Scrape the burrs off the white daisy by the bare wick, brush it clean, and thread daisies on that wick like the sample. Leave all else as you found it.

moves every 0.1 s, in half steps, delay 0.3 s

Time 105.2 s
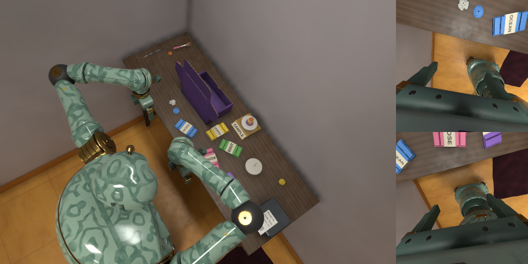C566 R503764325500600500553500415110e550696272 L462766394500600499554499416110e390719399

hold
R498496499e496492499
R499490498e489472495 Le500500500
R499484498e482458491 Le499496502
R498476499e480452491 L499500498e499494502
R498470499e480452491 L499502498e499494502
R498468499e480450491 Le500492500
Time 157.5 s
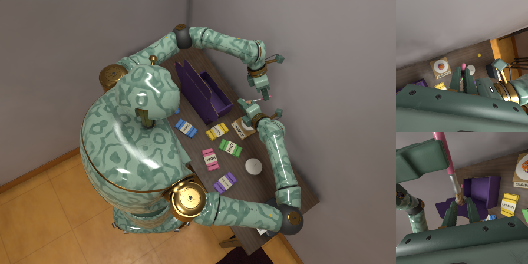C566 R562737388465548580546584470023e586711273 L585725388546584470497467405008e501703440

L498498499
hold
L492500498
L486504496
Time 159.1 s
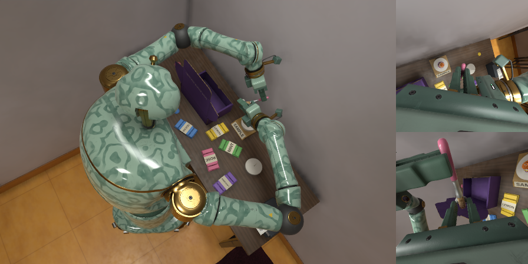C566 R562737388465548580546584470023e586711273 L583726387545584469497467406008e500703441

L513492505
L513492505
L502498501
L489502495
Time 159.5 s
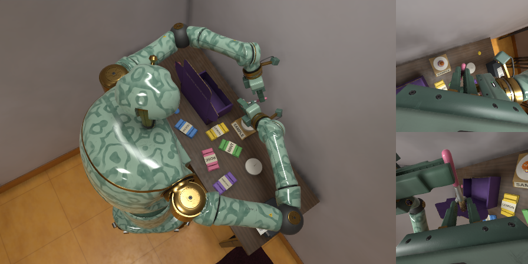C566 R562737389465548580546584470023e586711273 L582726387545584469497467406008e499703442

L483506493
L485506496
L496500499
L509494504
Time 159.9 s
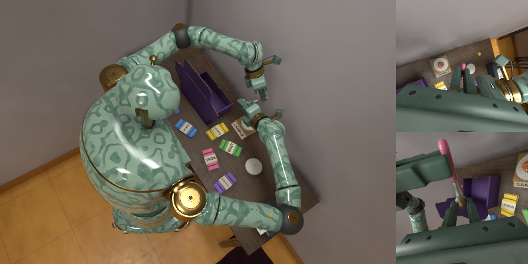C566 R562737388465548580546584470023e586711273 L582726387545584469497467406008e499703442

L515492506
L511494505
L500498500
L489502495
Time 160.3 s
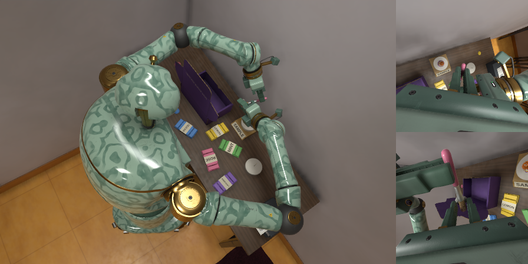C566 R562737389465548580546584470023e586711273 L582726387545584469497467406008e499703442

L483506493
L485504496
L496500499
L509496504
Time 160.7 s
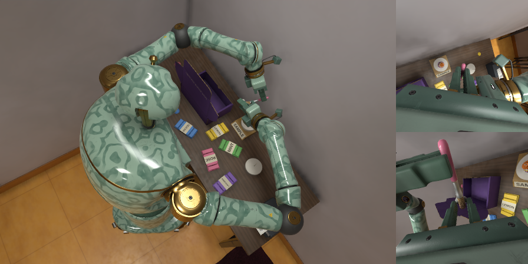C566 R562737388465548580546584470023e586711273 L582726387545584469497467406008e499703442

L515494506
L513494505
L500496500
L489502495
